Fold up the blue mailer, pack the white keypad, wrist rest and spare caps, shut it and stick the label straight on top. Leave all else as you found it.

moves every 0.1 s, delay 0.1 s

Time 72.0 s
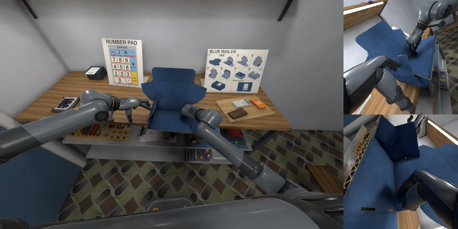C550 R519634365505583555418472550000t512539621i524551625m506552626r486543556e593612259 L457616348518597516427524436096t517513622i529391622m506393625r487460566e374564257 E494549

L511511488509480494500
L511513489512478493500
L511514491513478493500i500497498
L511514493512478493500
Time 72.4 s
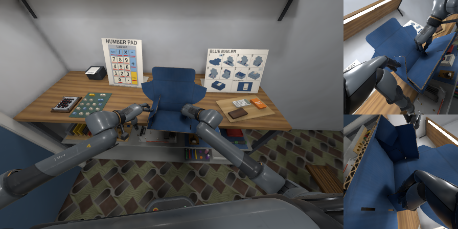C550 R520634365505583555418472550000t512539621i524551625m506552626r486543556e593612259 L462618342519592534452539421096t517513622i529391622m506393625r487460566e379588243 E494549

L512513497509479496500i500498498
L512510503504480499500
L511507509500485501500i500498499
L508506515497492502500i500498498
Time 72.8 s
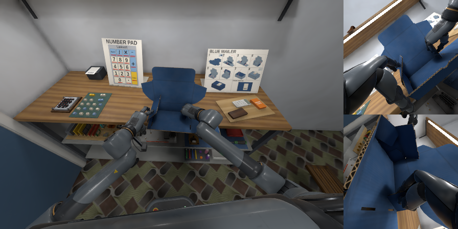C549 R520634365505583555418472550000t511539621i524551625m506552626r486543556e593612260 L466621341512585552482553417096t517513622i529391622m506393625r487460566e402614229 E494549

L505505519496497502500
L504505521496499501500
L504505521496500501500
L504505521496500502500
